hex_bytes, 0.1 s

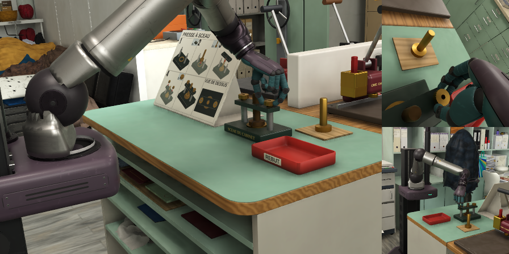R 188 275 1208, -1 100 0, 93 1 -37, 22, tips 15 27 124, 24 65 125, 6 64 124, -10 40 63, -21 40 57. Camera 382, -2 27 96, 100 7 0

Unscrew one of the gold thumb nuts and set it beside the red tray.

8048038007F77FC590ED57FF80D8017F57F17F48008008008008008007FE7FD7F4
